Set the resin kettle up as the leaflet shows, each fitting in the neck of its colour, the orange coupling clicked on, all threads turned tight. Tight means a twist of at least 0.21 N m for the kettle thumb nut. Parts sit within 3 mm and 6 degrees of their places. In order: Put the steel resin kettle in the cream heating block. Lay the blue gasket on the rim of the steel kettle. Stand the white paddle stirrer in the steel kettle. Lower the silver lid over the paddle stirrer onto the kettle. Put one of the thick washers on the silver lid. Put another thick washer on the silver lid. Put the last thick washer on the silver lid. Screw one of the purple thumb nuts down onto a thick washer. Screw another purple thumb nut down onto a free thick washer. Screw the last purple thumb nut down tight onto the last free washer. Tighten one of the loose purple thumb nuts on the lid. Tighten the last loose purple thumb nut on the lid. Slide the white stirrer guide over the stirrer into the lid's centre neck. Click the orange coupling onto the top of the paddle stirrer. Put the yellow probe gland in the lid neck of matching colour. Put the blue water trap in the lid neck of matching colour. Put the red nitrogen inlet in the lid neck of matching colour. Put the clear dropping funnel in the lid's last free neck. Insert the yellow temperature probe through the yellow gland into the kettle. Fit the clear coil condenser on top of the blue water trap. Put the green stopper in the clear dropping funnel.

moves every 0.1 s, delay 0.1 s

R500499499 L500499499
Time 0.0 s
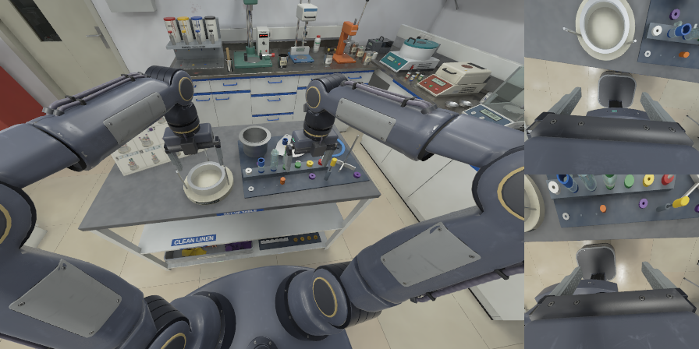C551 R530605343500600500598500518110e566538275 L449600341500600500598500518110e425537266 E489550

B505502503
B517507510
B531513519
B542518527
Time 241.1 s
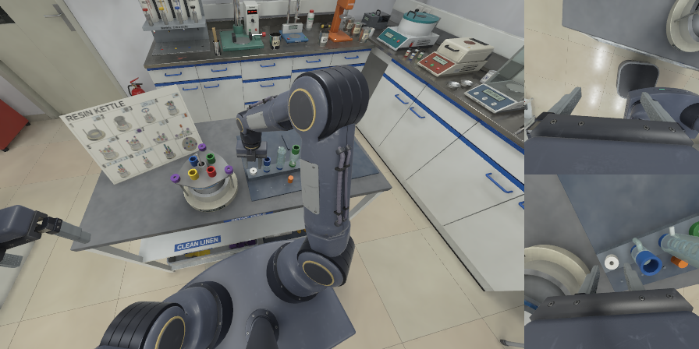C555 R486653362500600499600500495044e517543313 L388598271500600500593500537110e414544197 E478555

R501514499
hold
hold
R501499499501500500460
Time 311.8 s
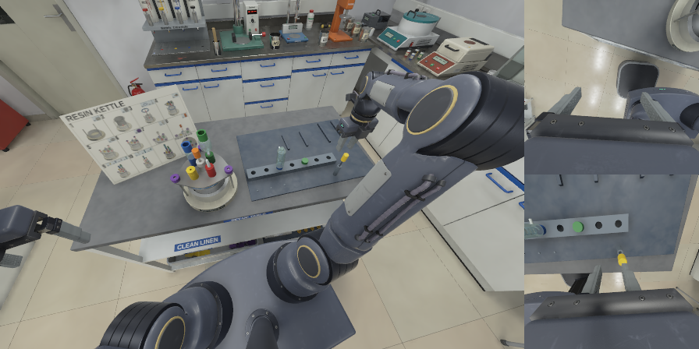C555 R575623364499600500597501525036e555537294 L388598271500600500593500537110e414544197 E478555

R507501500
hold
hold
hold
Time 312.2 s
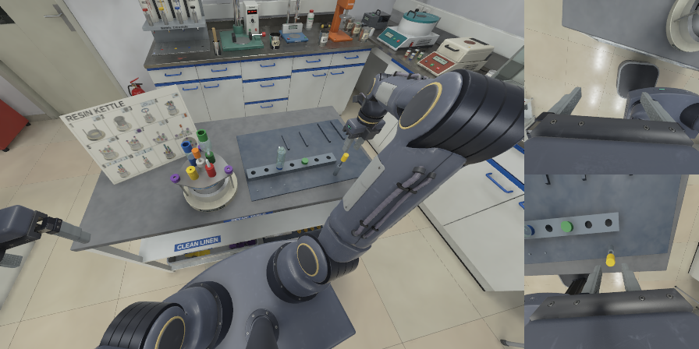C555 R578624364500600499597500524036e555537295 L388598271500600500593500537110e414544197 E478555

hold
R499499499
hold
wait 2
R499508499e496500504
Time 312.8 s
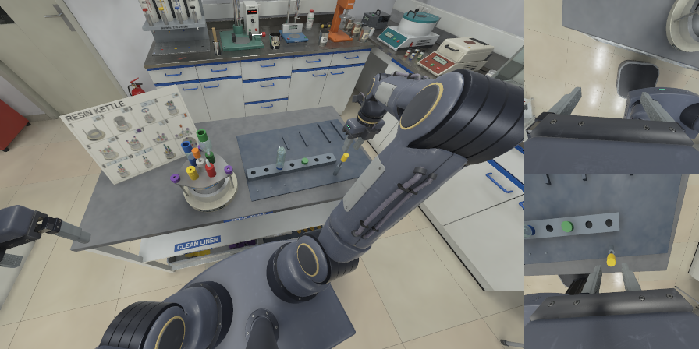C555 R578624364500600499597500524036e555537295 L388598271500600500593500537110e414544197 E478555

R499516499501499500500e495501507
R499522500
R500523499
R500520499
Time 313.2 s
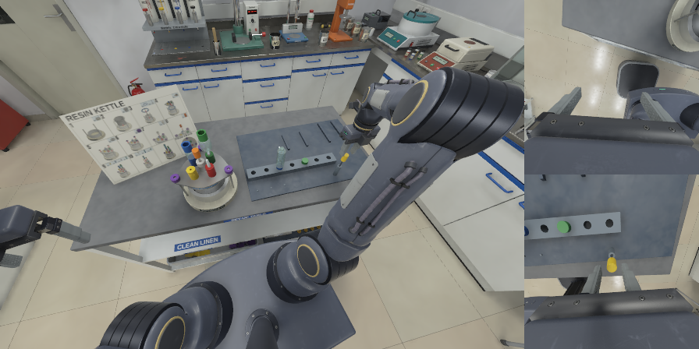C555 R578633364500600500597500524036e553538299 L388598271500600500593500537110e414544197 E478555

R500515499
R500508500
hold
R500500499
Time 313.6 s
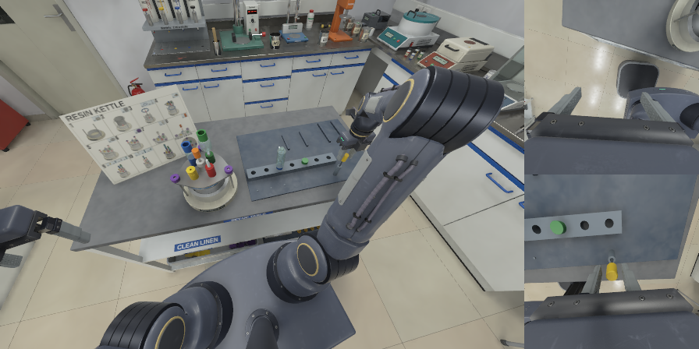C555 R578637364500600500597500524036e552539301 L388598271500600500593500537110e414544197 E478555

R500499499500500500464
R500499499
hold
hold
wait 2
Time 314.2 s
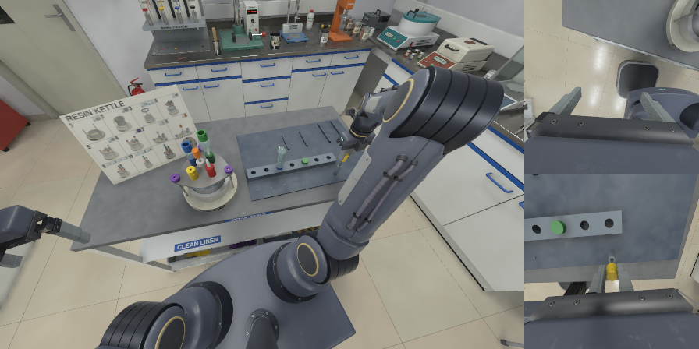C555 R578637364500600500597500524019e552539301 L388598271500600500593500537110e414544197 E478555

hold
hold
R500487499
R500475499
R500468499
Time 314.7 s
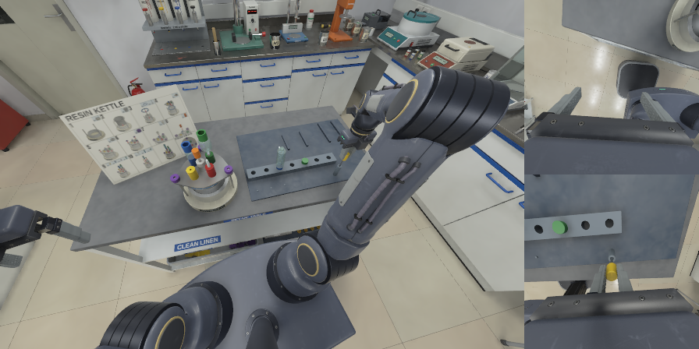C555 R578632364500600500597500524018e553538298 L388598271500600500593500537110e414544197 E478555

R500466499
R500466499
R498467499
R489472497500497501500
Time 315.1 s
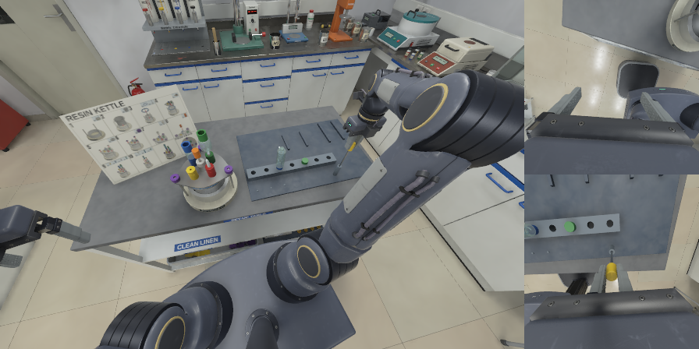C555 R577618364500600500597500524018e555536292 L388598271500600500593500537110e414544198 E478555

R479478495500494501500
R465482493500490500500
R453484491500487500500
R448485490500485500500
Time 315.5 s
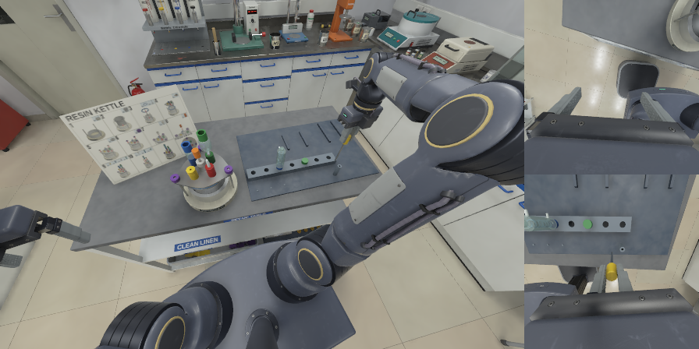C555 R563610361500600501593500538018e558536285 L388598271500600500593500537110e414544198 E478555

R447485489500485500500
R448485490500485500500
R449485490500486501500
R448485490499486501500
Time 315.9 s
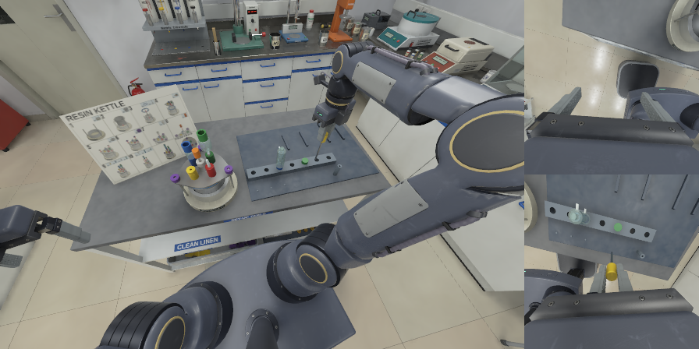C555 R541603358500600501582499557018e560536282 L388598271500600500593500537110e414544198 E478555

R448485490499485500500
R447485490500485500500
R447485489500485501500
R448485489500485501500
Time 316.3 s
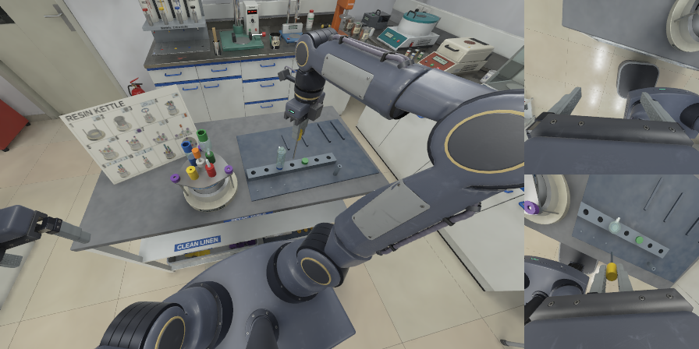C555 R518597354500600500567500574018e557535285 L388598271500600500593500537110e414544198 E478555

R449485490500485500500
R448485490500485500500
R448485490500485501500
R449485490500485501500
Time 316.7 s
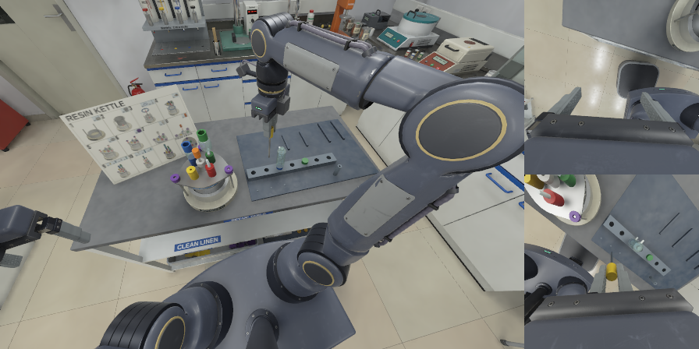C555 R495590350500600500549500587018e548534291 L388598271500600500593500537110e414544197 E478555

R448485490500485500500e468498512
R448485490500486500500e464499511
R449485490500486500500
R450486490500484501500
